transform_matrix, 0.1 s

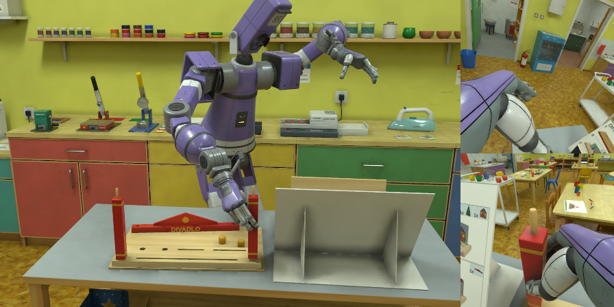R 705 -327 146, 27 48 -84, 87 -50 0, 22, tips 15 29 124, 23 66 125, 6 66 125, -10 41 62. L 477 245 513, 64 -40 -65, -53 -85 0, 96, tips 15 12 123, 21 -106 124, 4 -106 125, -13 -107 122. Base. Camera 1802 -973 704, -85 45 -27, 46 89 0
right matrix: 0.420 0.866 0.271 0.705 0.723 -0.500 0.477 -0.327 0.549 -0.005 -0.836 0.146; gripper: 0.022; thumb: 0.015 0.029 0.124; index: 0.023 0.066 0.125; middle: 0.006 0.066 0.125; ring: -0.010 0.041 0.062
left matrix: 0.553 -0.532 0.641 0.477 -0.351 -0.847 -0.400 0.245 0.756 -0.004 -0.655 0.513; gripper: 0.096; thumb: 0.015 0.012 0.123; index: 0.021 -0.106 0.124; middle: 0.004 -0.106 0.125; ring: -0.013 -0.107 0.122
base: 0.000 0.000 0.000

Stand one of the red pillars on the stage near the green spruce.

right matrix: 0.427 0.861 0.275 0.695 0.719 -0.508 0.475 -0.323 0.549 -0.005 -0.836 0.172; gripper: 0.007; thumb: 0.018 0.057 0.113; index: 0.022 0.053 0.121; middle: 0.005 0.052 0.119; ring: -0.010 0.041 0.059
